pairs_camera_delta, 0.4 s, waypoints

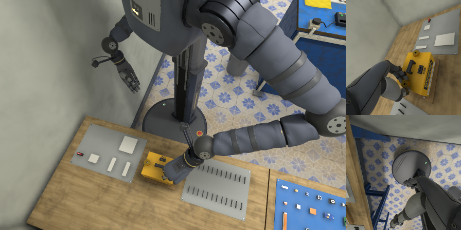R -193 -136 930, 62 79 2, -20 13 97, 96, tips 15 -12 123, 21 106 124, 4 106 125, -13 107 122, -28 104 102. L 2 217 722, 1 44 90, 87 -44 21, 16, tips 16 -30 124, 24 -61 125, 6 -62 125, -10 -42 56, -22 -42 51. Base. Camera 847, -1 -44 -90

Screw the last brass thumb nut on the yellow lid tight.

R: position x=+0 y=+1 z=+0 | L: position x=-1 y=+2 z=+0 rotation rx=+0.0 ry=-6.8 rz=-13.8 grip=+4 thumb thumb_x=+0 thumb_y=+3 thumb_z=+0 index index_x=+0 index_y=-2 index_z=+0 middle middle_x=+0 middle_y=-2 middle_z=+0 ring ring_x=+0 ring_y=+1 ring_z=+1 little little_x=+0 little_y=+0 little_z=+0 | base forward=+0 left=+0 turn_left=+0.0
